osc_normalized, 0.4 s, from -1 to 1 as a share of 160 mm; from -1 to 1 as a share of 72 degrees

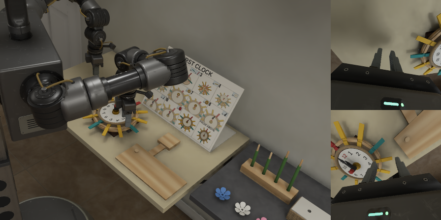R 398 -43 115, 0 1 -100, -17 -99 -1, 51. L 392 321 98, 0 0 -100, -11 -99 0, 22. Base. Camera -76 -1122 1138, 40 66 -63, 89 -44 10

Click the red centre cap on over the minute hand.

[-0.024, -0.596, -0.062, -0.006, -0.001, 0.000, -0.20, 0.000, 0.000, 0.000, 0.000, 0.000, 0.000, 0.59, 0.000, 0.000, 0.000]
